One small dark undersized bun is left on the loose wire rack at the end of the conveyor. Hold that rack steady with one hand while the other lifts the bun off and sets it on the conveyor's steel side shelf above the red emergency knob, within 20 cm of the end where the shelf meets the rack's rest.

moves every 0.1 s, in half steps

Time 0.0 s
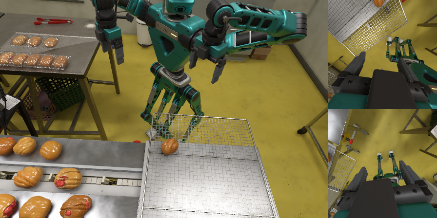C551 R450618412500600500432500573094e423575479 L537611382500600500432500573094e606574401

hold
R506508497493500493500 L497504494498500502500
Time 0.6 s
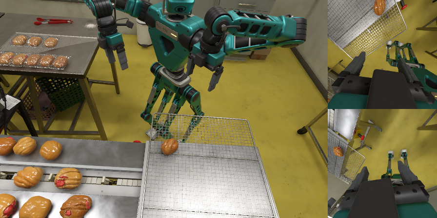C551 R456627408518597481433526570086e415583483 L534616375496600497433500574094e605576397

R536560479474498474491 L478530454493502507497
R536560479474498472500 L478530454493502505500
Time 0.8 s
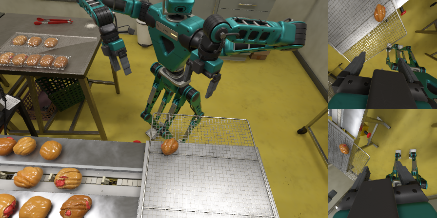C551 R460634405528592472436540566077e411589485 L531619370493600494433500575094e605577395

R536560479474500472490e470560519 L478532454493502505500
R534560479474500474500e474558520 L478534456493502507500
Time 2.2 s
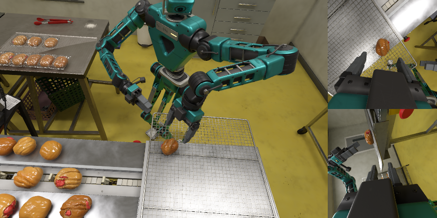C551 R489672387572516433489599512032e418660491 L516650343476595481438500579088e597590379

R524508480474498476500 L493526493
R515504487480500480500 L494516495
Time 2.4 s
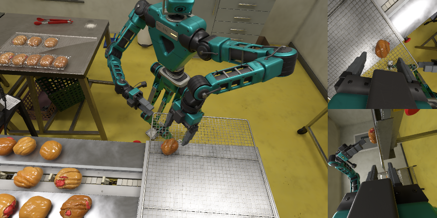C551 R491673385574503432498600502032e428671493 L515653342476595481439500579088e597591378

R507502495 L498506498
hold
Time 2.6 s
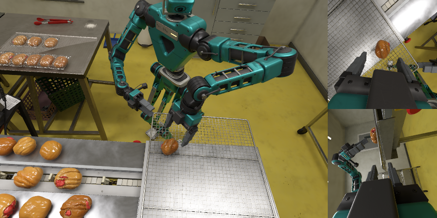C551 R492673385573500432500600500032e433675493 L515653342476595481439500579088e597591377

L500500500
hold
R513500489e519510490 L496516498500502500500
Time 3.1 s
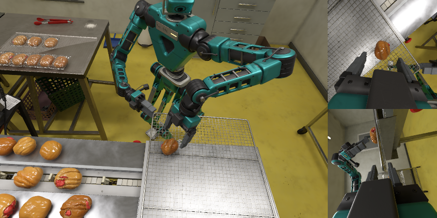C551 R495673382573500432500600500032e437677490 L514657341475595482440500580088e595591376

R533500469500500500468 L483562488500510500480
R520500482 L485554491
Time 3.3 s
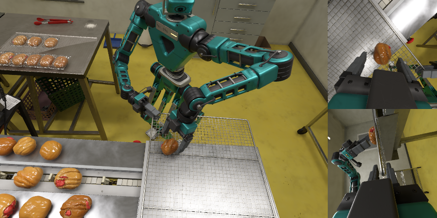C551 R498673379573500432500600500024e440677487 L512662340475595483443500582088e592592374

R509500493 L489538493500502502500
L494522495
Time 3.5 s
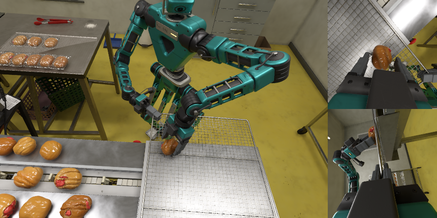C551 R500673377573500432500600500012e441676486 L511669339474595483444500583069e590592372

hold
hold
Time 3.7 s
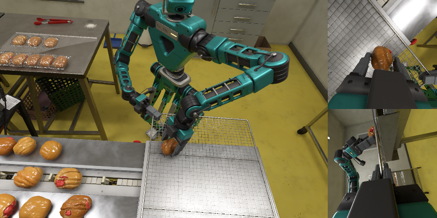C551 R500673377573500432500600500012e441676486 L510670339474595483444500583068e590593372

L500500500500500500476
hold
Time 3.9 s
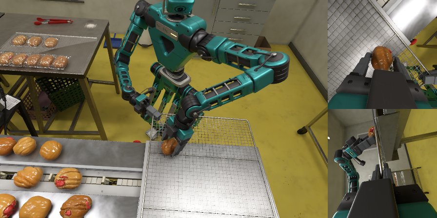C551 R500673377573500432500600500011e441676486 L510670339474595483444500583067e590593372

hold
hold
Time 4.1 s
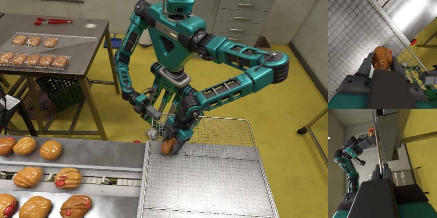C551 R500673377573500432500600500011e441676486 L510670339474595483444500583049e590593372

hold
L500500500500500500497
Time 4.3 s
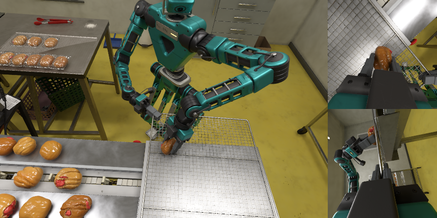C551 R500673377573500432500600500011e441676486 L510670339474595483444500583044e590593372

hold
hold
hold
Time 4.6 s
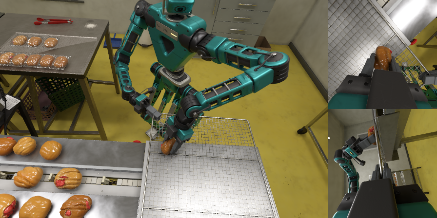C551 R500673377573500432500600500011e441676486 L510670339474595483444500583042e590593372

L500486500
L498466500
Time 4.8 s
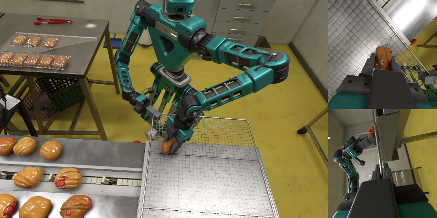C551 R500673377573500432500600500011e441676486 L510669339474595483444500583042e590592372

L488452499
L478448498
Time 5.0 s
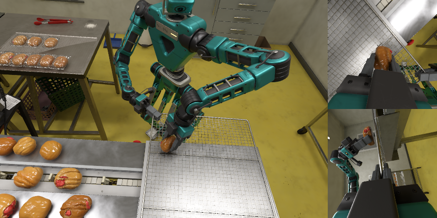C551 R500673377573500432500600500011e441677486 L509663339474595483444500583042e590591373

L480462498
L490484499
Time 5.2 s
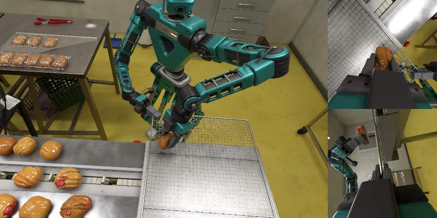C551 R500673377573500432500600500011e441676486 L507659339474595483444500583042e588588373

hold
hold
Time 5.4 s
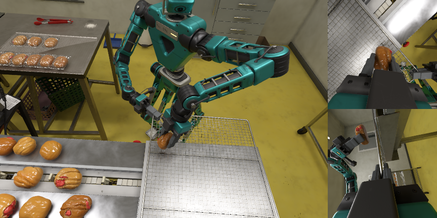C551 R500673377573500432500600500011e441677486 L506659339474595483444500583042e587587373

L476500496
L446500493
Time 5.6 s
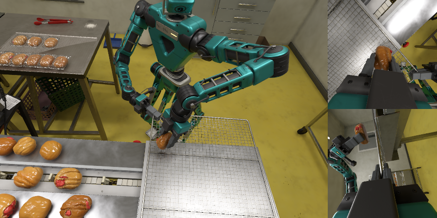C551 R500673377573500432500600500011e441677486 L506659339474595483444500583042e585586372

L420502491
L407502490
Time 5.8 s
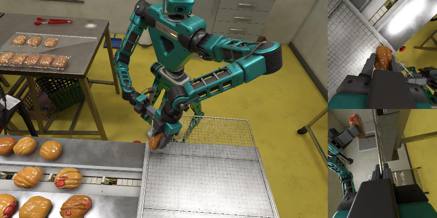C551 R500673377573500432500600500011e441676486 L496659337475595483444500583042e576582370

L401502489
L400504491
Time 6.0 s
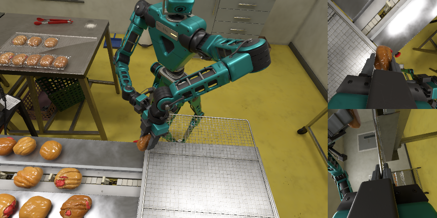C551 R500673377573500432500600500011e441676486 L488659337475595483444500583042e564580368

L400510491
L405520490
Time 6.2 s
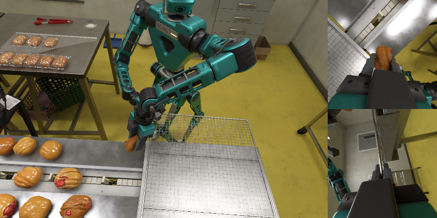C551 R500673377573500432500600500011e441676486 L474660335475595483444500583042e552580367

L422542491e425536487
L446560493e445544487
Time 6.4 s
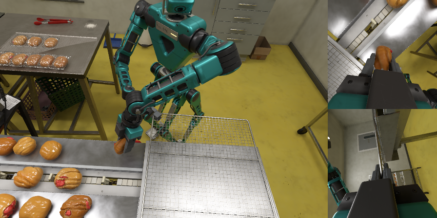C551 R500673377573500432500600500011e441676486 L467663335475595483445500583042e543584366

L472562494e463536491
L488552497
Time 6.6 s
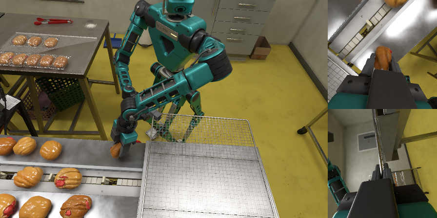C551 R500673377573500432500600500011e440677486 L461672334475595483445500583042e538588365

L498536498
L500522498
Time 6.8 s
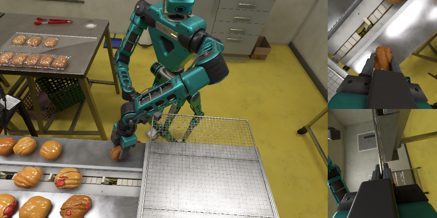C551 R500673377573500432500600500011e441677486 L461676334474595483444500583042e537590364

hold
L500502500
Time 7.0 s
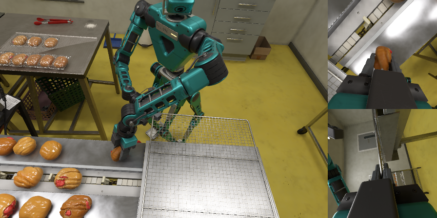C551 R500673377573500432500600500011e441677486 L461677334474595483444500583042e537591364

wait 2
L500500500500500500534
hold
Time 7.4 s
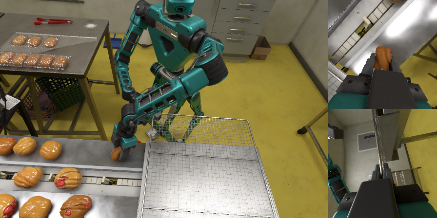C551 R500673377573500432500600500011e441677486 L461677334474595483444500583042e537591364

hold
hold
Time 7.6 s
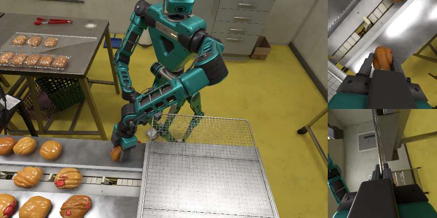C551 R500673377573500432500600500011e441677486 L461677334474595483444500583051e537591364

hold
hold
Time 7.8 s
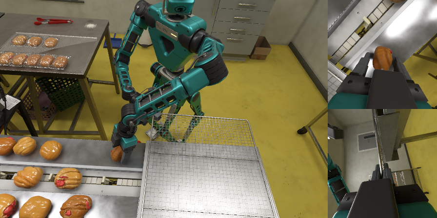C551 R500673377573500432500600500011e441677486 L461677334474595483444500583073e537591364

hold
hold
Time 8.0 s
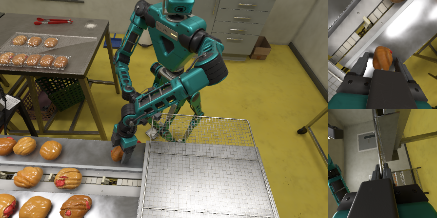C551 R500673377573500432500600500011e441677486 L461677334474595483444500583076e537591364

R500500500500500500534 L504492502
L508474505
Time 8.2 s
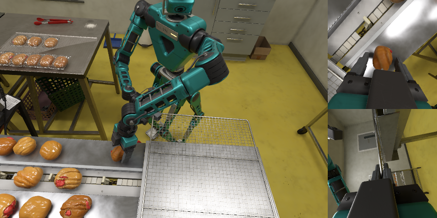C551 R500673377573500432500600500011e441677486 L461677334474595483444500583076e537590364

L513452507
L519430512
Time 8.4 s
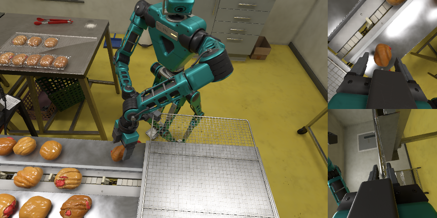C551 R500673377573500432500600500029e441677486 L463670335474595483444500583076e540587365

R489500509 L521422514
R472498526 L521426514
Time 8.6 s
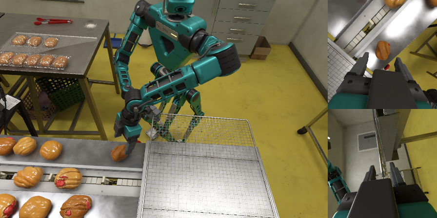C551 R498673379573500432500600500046e440677486 L465661337474595483444500583076e544583366

R452494544 L517436512
R437486559 L513450511
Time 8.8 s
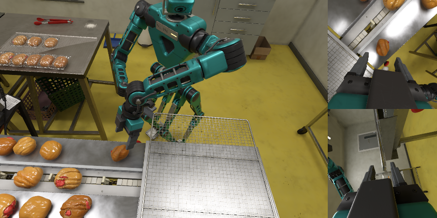C551 R494672382573500432500600500045e436677491 L467655338474595483444500583076e548580367

R434476560 L507468507
R445472551 L504486502
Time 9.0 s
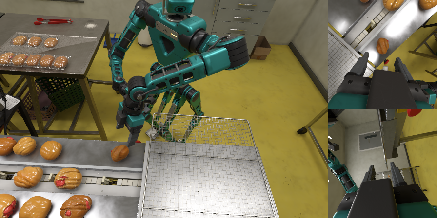C551 R485669391573500432500600500045e431676499 L468651339474595483444500583076e550578368

R463476535
R485488515
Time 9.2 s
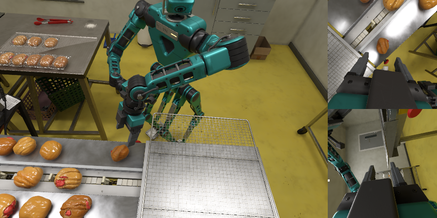C551 R482667394573500432500600500045e428674503 L468651339474595483444500583076e550578368

hold
hold
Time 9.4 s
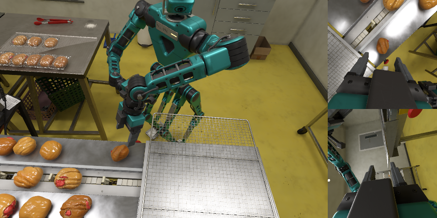C551 R482667394573500432500600500045e428674503 L468651339474595483444500583076e550578368

R500500500
hold
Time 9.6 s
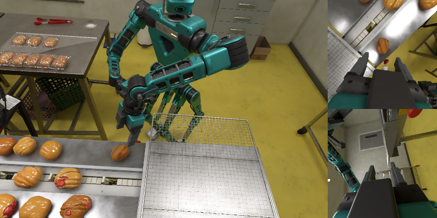C551 R482667394573500432500600500045e428674503 L468651339474595483444500583076e550578368

hold
hold
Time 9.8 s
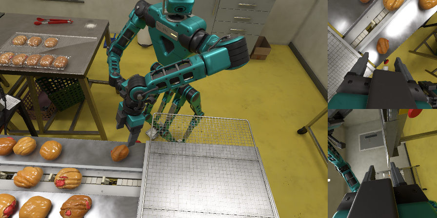C551 R482667394573500432500600500045e428674503 L468651339474595483444500583076e550578368

hold
hold
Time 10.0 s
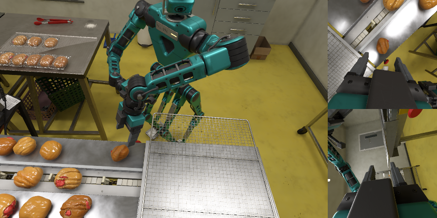C551 R482667394573500432500600500045e428674503 L468651339474595483444500583076e550578368

done
